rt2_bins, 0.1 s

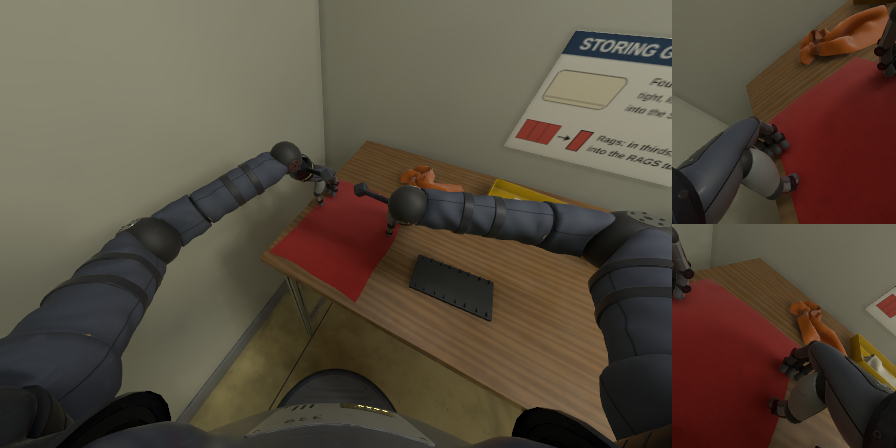R 536 -144 872, 5 5 -100, 90 -44 2, 40, tips 15 19 124, 21 74 125, 4 75 125, -12 75 122, -28 78 110. L 645 48 872, -2 -7 -100, -84 54 -2, 40, tips 15 -20 124, 21 -74 125, 4 -74 125, -13 -75 122, -27 -78 110. Base. Head 2 50. Camera 127 3 1362, 64 2 -77, 3 -100 0

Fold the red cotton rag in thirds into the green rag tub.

0 128 128 126 128 128 128 149 128 128 128 128 128 128 128 128 128 128 128 128 128 128 128 127 128 126 128 128 128 149 128 128 128 128 128 128 128 128 128 128 128 128 128 128 128 128 128 128 128 128
